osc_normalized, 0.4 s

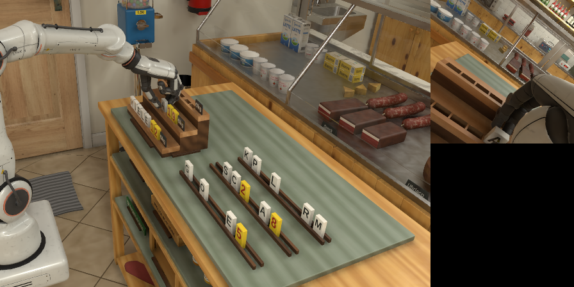R 591 251 130, 19 1 -98, 98 2 19, 18, tips 21 46 176, 33 86 178, 9 86 177, -14 58 85, -31 56 77. Base. Camera 86 -1033 784, 42 75 -51, 89 -45 6

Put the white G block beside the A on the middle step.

[-0.029, -0.229, 0.219, 0.000, 0.000, 0.000, 0.64, 0.000, 0.000, 0.000, 0.000, 0.000, 0.000, 0.000, -0.008, 0.000, 0.001, -0.009, 0.031, -0.003, -0.002, 0.018, 0.000, 0.000, 0.000]
